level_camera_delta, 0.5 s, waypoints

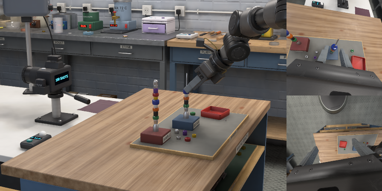R 463 130 1627, 0 100 0, -25 0 -97, 110. L 154 368 1497, -59 71 39, 55 0 83, 36. Camera 517, 0 25 97, 100 1 0

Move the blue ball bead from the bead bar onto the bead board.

R499501500500500500500 L486506510500500500500
